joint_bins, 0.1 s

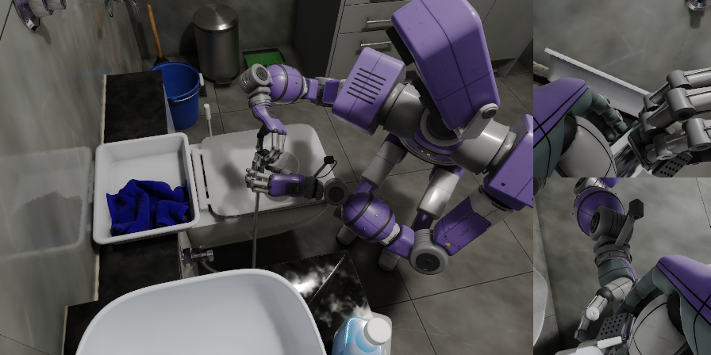R joints 4 29 71 127 121 -91 -101, 324 -366 661, 66 16 -73, 7 96 28, 30, tips 15 24 124, 20 69 125, 4 69 125, -12 69 122. L joints 71 -6 -79 100 -22 -30 102, 360 -362 634, -14 -92 -35, -88 28 -39, 58, tips 15 -10 124, 21 -83 126, 4 -83 125, -12 -84 122. Torso joints 102. Camera 871 -15 1466, -49 -31 -81, -58 82 4

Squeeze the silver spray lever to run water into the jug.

128 128 128 128 128 128 128 39 128 128 128 128 128 128 128 128 128 128 128 128 128 128 128 128 128 128 128 128 128 128 128 128 128 128 128 128 128 128 128 128 128
